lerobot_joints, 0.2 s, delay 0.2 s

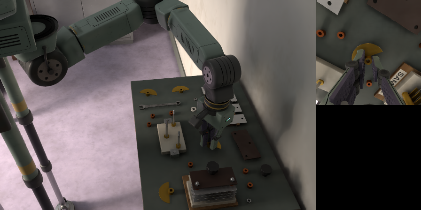R joints -15 103 89 105 78 87 71, 609 -305 826, 0 0 -100, 32 -95 0, 13. Torso joints 584. Base. Camera 259 -807 1528, 26 68 -69, 93 -36 -1
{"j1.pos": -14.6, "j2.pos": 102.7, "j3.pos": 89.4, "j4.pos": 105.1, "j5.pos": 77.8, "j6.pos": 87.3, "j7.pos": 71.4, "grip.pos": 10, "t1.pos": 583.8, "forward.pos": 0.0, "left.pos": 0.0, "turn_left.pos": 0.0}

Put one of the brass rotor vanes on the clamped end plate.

{"j1.pos": -23.8, "j2.pos": 104.6, "j3.pos": 76.9, "j4.pos": 117.7, "j5.pos": 70.9, "j6.pos": 94.2, "j7.pos": 98.0, "grip.pos": 8, "t1.pos": 583.7, "forward.pos": -0.2, "left.pos": 0.0, "turn_left.pos": 0.0}
